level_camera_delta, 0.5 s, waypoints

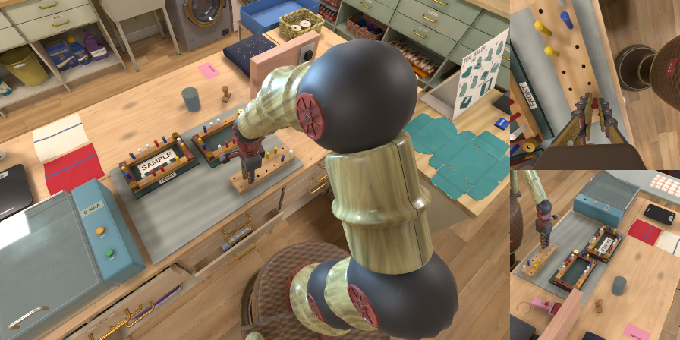R -17 770 422, 0 100 0, 37 0 -93, 11. Camera 841, 0 86 51, 100 0 0

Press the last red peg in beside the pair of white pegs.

R500452502500500500489
